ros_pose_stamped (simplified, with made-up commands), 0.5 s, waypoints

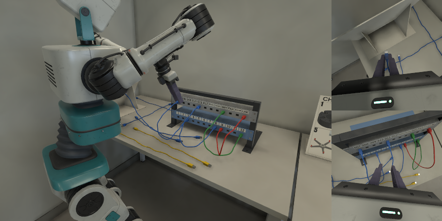R 465 -81 234, 45 -11 -89, -22 -98 1, 33. L 348 308 218, 7 49 -87, 99 -13 0, 13. Base. Camera -152 -754 530, 58 73 -36, 78 -62 0
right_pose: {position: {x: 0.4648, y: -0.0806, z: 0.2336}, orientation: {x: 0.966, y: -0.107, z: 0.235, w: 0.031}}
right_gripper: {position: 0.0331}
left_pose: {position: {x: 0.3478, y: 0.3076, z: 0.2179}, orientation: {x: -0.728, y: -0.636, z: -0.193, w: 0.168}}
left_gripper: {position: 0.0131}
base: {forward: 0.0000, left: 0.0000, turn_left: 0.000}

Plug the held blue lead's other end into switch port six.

right_pose: {position: {x: 0.4156, y: 0.0206, z: 0.1585}, orientation: {x: 0.892, y: -0.372, z: 0.237, w: 0.096}}
left_pose: {position: {x: 0.3980, y: 0.3846, z: 0.2792}, orientation: {x: -0.869, y: -0.422, z: -0.231, w: 0.114}}
left_gripper: {position: 0.0002}
